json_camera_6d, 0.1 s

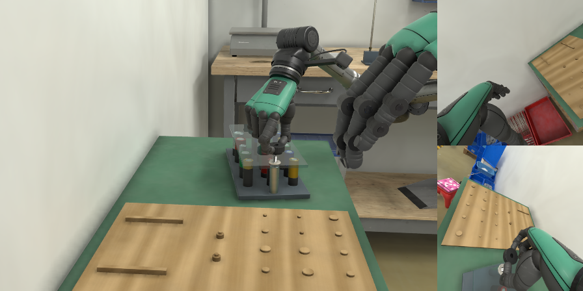R 104 13 949, -1 95 32, -54 26 -80, 16, tips 18 25 107, 17 67 108, 6 45 63, -10 43 56, -22 42 50. L 167 1 427, 0 95 30, 100 1 -2, 96, tips 15 12 123, 21 -106 124, 4 -106 125, -13 -107 122, -28 -104 102. Base. Camera 1227, 1 -95 -31
{"right": {"position": [0.104, 0.013, 0.949], "rotation": [0.838, 0.184, -0.513, -0.545, 0.262, -0.797], "gripper": 0.016, "thumb": [0.018, 0.025, 0.107], "index": [0.017, 0.067, 0.108], "middle": [0.006, 0.045, 0.063], "ring": [-0.010, 0.043, 0.056], "little": [-0.022, 0.042, 0.050]}, "left": {"position": [0.167, 0.001, 0.427], "rotation": [0.020, -0.305, 0.952, 1.000, 0.009, -0.018], "gripper": 0.096, "thumb": [0.015, 0.012, 0.123], "index": [0.021, -0.106, 0.124], "middle": [0.004, -0.106, 0.125], "ring": [-0.013, -0.107, 0.122], "little": [-0.028, -0.104, 0.102]}, "base": [0.000, 0.000, 0.000]}

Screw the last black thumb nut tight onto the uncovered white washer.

{"right": {"position": [0.104, 0.010, 0.967], "rotation": [0.840, 0.184, -0.511, -0.543, 0.261, -0.798], "gripper": 0.001, "thumb": [0.017, 0.032, 0.104], "index": [0.018, 0.058, 0.104], "middle": [0.006, 0.045, 0.063], "ring": [-0.010, 0.043, 0.055], "little": [-0.022, 0.042, 0.050]}, "left": {"position": [0.167, 0.001, 0.427], "rotation": [0.019, -0.304, 0.953, 1.000, 0.009, -0.018], "gripper": 0.096, "thumb": [0.015, 0.012, 0.123], "index": [0.021, -0.106, 0.124], "middle": [0.004, -0.106, 0.125], "ring": [-0.013, -0.107, 0.122], "little": [-0.028, -0.104, 0.102]}, "base": [0.000, 0.000, 0.000]}
